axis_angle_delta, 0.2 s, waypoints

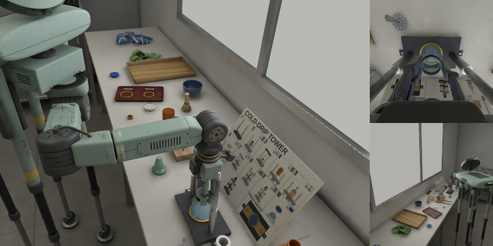R 739 -47 111, 0 0 -100, -70 71 0, 45. Base. Camera 903 -628 785, -31 76 -57, 92 40 4

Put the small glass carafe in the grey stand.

position: 0.0 0.0 -0.1; rotation: 0.00 0.00 -1.00 0.5; gripper: 5.8
base: 0.0 0.0 0.0
